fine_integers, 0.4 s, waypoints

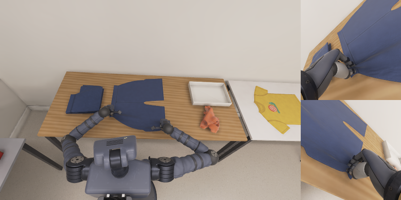R 443 -263 16, 1 0 -100, 100 0 1, 0, tips 16 38 124, 20 54 125, 4 51 125, -12 48 121, -28 50 109. L 562 149 17, 0 0 -100, -100 0 0, 1, tips 16 -35 125, 22 -52 126, 6 -51 126, -13 -47 122, -27 -49 109. Base. Camera -124 -87 1152, 60 -6 -80, -1 -100 7
44263,-26311,1621,22166,22206,59,0,1612,3826,12393,2028,5374,12475,411,5084,12529,-1250,4773,12115,-2770,5001,10950,56218,14944,1727,-22209,22200,-68,141,1591,-3496,12526,2171,-5154,12605,619,-5121,12571,-1256,-4687,12218,-2714,-4904,10946,0,0,0

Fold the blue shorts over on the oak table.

44369,-26446,1908,22211,22217,-15,7,2039,7606,10369,1936,3377,11585,511,3884,11929,-1243,4716,12201,-2715,4933,10945,56323,14823,1824,-22217,22214,1,0,2044,-7720,10268,1805,-2725,11392,521,-4049,11999,-1246,-4639,12197,-2789,-4979,10940,2,0,0
